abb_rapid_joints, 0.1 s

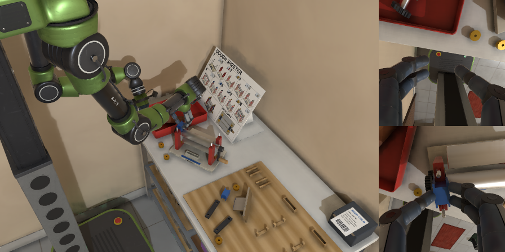R joints -19 15 74 38 -92 85, 503 -9 147, 1 -2 -100, 41 -91 2, 18, tips 0 -18 144, 12 17 146, -12 17 146. L joints -6 -12 102 40 -86 94, 378 121 133, 0 0 -100, 0 -100 0, 37, tips 0 28 146, 12 -27 147, -12 -26 147. Torso joints 830. Base. Camera -94 -996 1223, 39 61 -69, 84 -55 0
T_ROB_R: MoveAbsJ [-18.8,14.6,74.0,38.4,-92.2,84.8], vmax, fine, tool0;
T_ROB_R: g_MoveTo 17.7;
T_ROB_R: Set_thumb [0.0,-17.7,144.3];
T_ROB_R: Set_index [11.5,17.0,146.3];
T_ROB_R: Set_middle [-11.5,17.2,146.3];
T_ROB_L: MoveAbsJ [-5.7,-12.4,101.8,39.8,-86.0,94.0], vmax, fine, tool0;
T_ROB_L: g_MoveTo 37.4;
T_ROB_L: Set_thumb [0.0,28.0,145.6];
T_ROB_L: Set_index [11.5,-26.7,146.5];
T_ROB_L: Set_middle [-11.5,-26.4,146.6];
Set_torso [830.2];
Set_base [0.0,0.0,0.0];

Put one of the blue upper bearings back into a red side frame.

T_ROB_R: MoveAbsJ [-18.8,14.6,73.8,38.4,-92.0,84.6], vmax, fine, tool0;
T_ROB_R: g_MoveTo 2.9;
T_ROB_R: Set_thumb [0.0,-4.3,139.0];
T_ROB_R: Set_index [11.5,5.6,142.5];
T_ROB_R: Set_middle [-11.5,5.7,142.4];
T_ROB_L: g_MoveTo 38.1;
T_ROB_L: Set_thumb [0.0,28.3,145.6];
T_ROB_L: Set_index [11.5,-27.4,146.4];
T_ROB_L: Set_middle [-11.5,-26.3,147.2];
